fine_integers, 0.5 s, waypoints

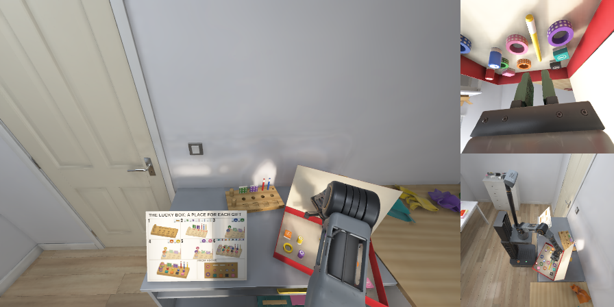R 452 -331 99, -27 -47 -84, 90 -44 -4, 18. Base. Camera 29 167 808, 85 1 -53, 1 -100 0
45174,-33052,9926,23496,14898,-7231,1818,0,0,0

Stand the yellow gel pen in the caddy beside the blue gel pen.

46046,-31334,8273,21192,13375,-9725,1818,14,-1,-1
